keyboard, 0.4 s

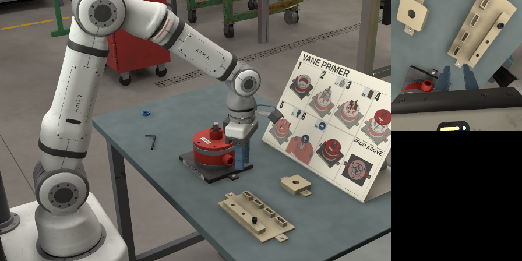R 89 671 1153, 0 100 0, -41 0 -91, 26. Camera 1632, -2 45 89, 100 4 0

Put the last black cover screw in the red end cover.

> d8 f16 s64 q16
